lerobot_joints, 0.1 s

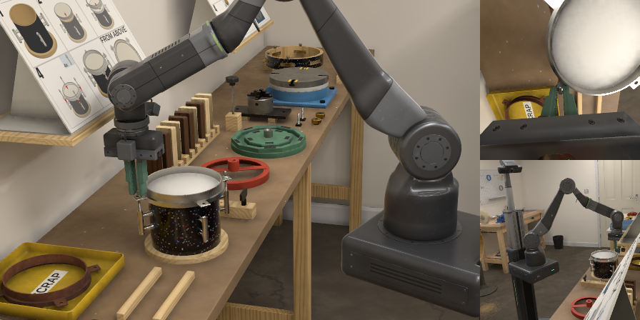R joints -42 45 72 0 63 110, 526 328 994, 0 0 -100, -93 -37 0, 10. Torso joints 509. Base. Camera -594 1350 1618, 60 -72 -36, -78 -63 -3
{"j1.pos": -41.7, "j2.pos": 45.1, "j3.pos": 72.4, "j4.pos": 0.0, "j5.pos": 62.8, "j6.pos": 110.1, "grip.pos": 9, "t1.pos": 509.1, "forward.pos": 0.0, "left.pos": 0.0, "turn_left.pos": 0.0}

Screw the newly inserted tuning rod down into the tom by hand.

{"j1.pos": -41.8, "j2.pos": 44.9, "j3.pos": 72.7, "j4.pos": -0.4, "j5.pos": 62.3, "j6.pos": 108.4, "grip.pos": 9, "t1.pos": 509.1, "forward.pos": 0.0, "left.pos": 0.0, "turn_left.pos": 0.0}
